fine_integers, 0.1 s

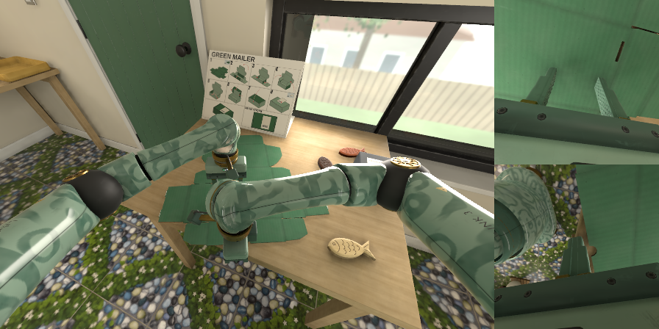R 363 25 20, 1 0 -100, 100 5 1, 0. L 533 59 24, -18 -1 -98, -5 100 0, 60. Base. Head 0 46. Camera 185 0 505, 70 0 -72, 0 -100 0
36296,2494,2046,21576,22755,96,0,53274,5857,2391,808,-29596,25,5954,0,0,0,14,7978

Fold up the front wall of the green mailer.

36331,2488,703,21545,22777,198,0,53308,5857,941,812,-29650,35,5954,6,-14,2,-4,8001
